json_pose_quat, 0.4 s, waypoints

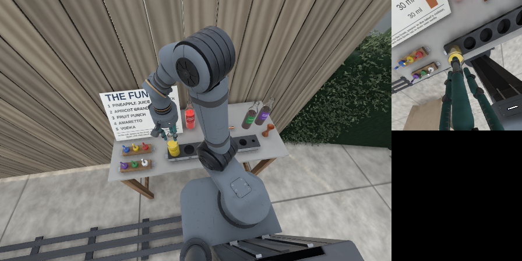R 391 222 222, 0 0 -100, 29 -96 0, 37. Camera 10 159 839, 54 -8 -84, -15 -99 0
{"arm": {"position": [0.391, 0.222, 0.222], "rotation": [0.001, -0.989, -0.148, -0.001], "gripper": 0.037}}

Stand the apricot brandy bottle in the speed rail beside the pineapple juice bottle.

{"arm": {"position": [0.397, 0.191, 0.268], "rotation": [0.003, -0.989, -0.148, 0.000], "gripper": 0.070}}
